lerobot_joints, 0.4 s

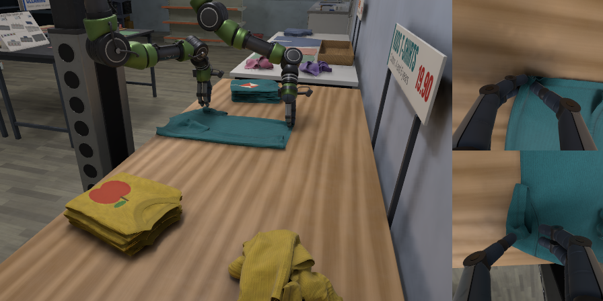R joints -62 -1 90 20 -54 142, 272 181 59, 7 0 -100, 3 -100 0, 35, tips 0 -27 145, 12 26 146, -12 25 147. L joints 0 28 43 45 -72 72, 624 144 19, 10 -4 -99, 0 -100 4, 10, tips 0 12 145, 12 -9 147, -12 -22 146. Torso joints 757. Base. Camera 727 -1086 504, -25 86 -45, 96 28 0
{"right_j1.pos": -61.9, "right_j2.pos": -0.8, "right_j3.pos": 90.2, "right_j4.pos": 19.5, "right_j5.pos": -53.7, "right_j6.pos": 142.2, "right_grip.pos": 27, "right_thumb_x.pos": 0.0, "right_thumb_y.pos": -26.6, "right_thumb_z.pos": 145.5, "right_index_x.pos": 11.5, "right_index_y.pos": 25.6, "right_index_z.pos": 146.5, "right_middle_x.pos": -11.5, "right_middle_y.pos": 24.7, "right_middle_z.pos": 146.7, "left_j1.pos": 0.3, "left_j2.pos": 27.9, "left_j3.pos": 43.2, "left_j4.pos": 45.2, "left_j5.pos": -72.1, "left_j6.pos": 72.4, "left_grip.pos": 8, "left_thumb_x.pos": 0.0, "left_thumb_y.pos": 12.2, "left_thumb_z.pos": 145.3, "left_index_x.pos": 11.5, "left_index_y.pos": -8.6, "left_index_z.pos": 147.2, "left_middle_x.pos": -11.5, "left_middle_y.pos": -22.1, "left_middle_z.pos": 146.2, "t1.pos": 757.0, "forward.pos": 0.0, "left.pos": 0.0, "turn_left.pos": 0.0}

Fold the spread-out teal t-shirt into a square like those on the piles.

{"right_j1.pos": -61.8, "right_j2.pos": -0.8, "right_j3.pos": 90.2, "right_j4.pos": 19.6, "right_j5.pos": -53.8, "right_j6.pos": 142.1, "right_grip.pos": 27, "right_thumb_x.pos": 0.0, "right_thumb_y.pos": -26.9, "right_thumb_z.pos": 145.4, "right_index_x.pos": 11.5, "right_index_y.pos": 26.1, "right_index_z.pos": 146.4, "right_middle_x.pos": -11.5, "right_middle_y.pos": 24.6, "right_middle_z.pos": 146.7, "left_j1.pos": 0.1, "left_j2.pos": 28.1, "left_j3.pos": 42.0, "left_j4.pos": 46.0, "left_j5.pos": -71.4, "left_j6.pos": 71.8, "left_grip.pos": 0, "left_thumb_x.pos": 0.0, "left_thumb_y.pos": 4.8, "left_thumb_z.pos": 145.7, "left_index_x.pos": 11.5, "left_index_y.pos": -0.9, "left_index_z.pos": 146.3, "left_middle_x.pos": -11.5, "left_middle_y.pos": -24.1, "left_middle_z.pos": 147.1, "t1.pos": 756.7, "forward.pos": -0.1, "left.pos": 0.0, "turn_left.pos": 0.0}
